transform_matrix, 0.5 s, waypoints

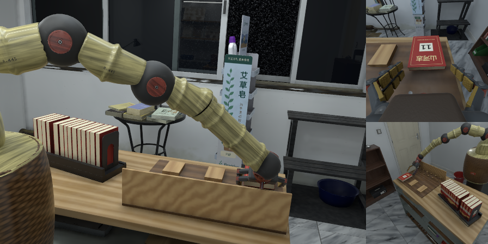R 575 -710 51, 82 -3 -57, -3 -100 1, 129. Base. Camera -595 -602 588, 95 15 -27, 17 -98 5
matrix: 0.573 -0.031 0.819 0.575 -0.013 -1.000 -0.028 -0.710 0.819 0.005 -0.573 0.051; gripper: 0.129
base: 0.000 0.000 0.000

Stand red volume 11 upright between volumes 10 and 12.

matrix: 0.573 -0.034 0.819 0.588 -0.014 -0.999 -0.031 -0.710 0.820 0.007 -0.573 0.040
